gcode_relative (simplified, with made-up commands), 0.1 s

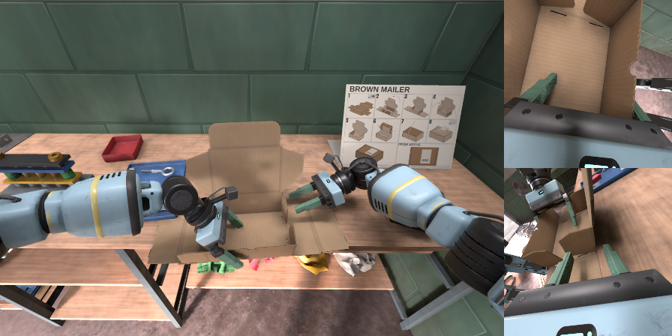R 588 -129 47, -16 90 -40, 97 8 -22, 56. L 470 38 23, -5 -57 -82, -100 -3 8, 109. Base. Head 0 40. Camera 168 1 528, 77 0 -64, 0 -100 0

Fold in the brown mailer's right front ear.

T2 G91 G1 X0.0 Y0.0 Z0.0 A0.0 B0.0 C0.0 S110.0
